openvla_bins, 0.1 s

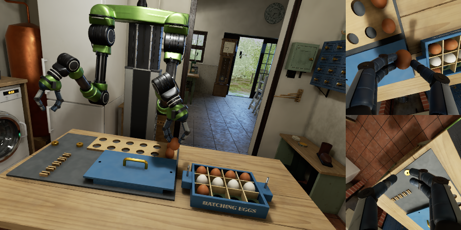R -588 -34 903, -21 96 21, 62 -4 79, 25, tips 0 -22 145, 12 20 146, -12 20 146. L 11 101 802, -6 96 29, 90 18 -40, 27, tips 0 23 145, 12 -21 146, -12 -21 147. Base. Camera 501, 12 -94 -32

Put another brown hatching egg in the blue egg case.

128 128 128 128 128 128 51 128 128 128 128 128 128 128 128 128 143 135 113 128 120 126 24 128 128 128 128 128 128 128 128 128 128 128 128
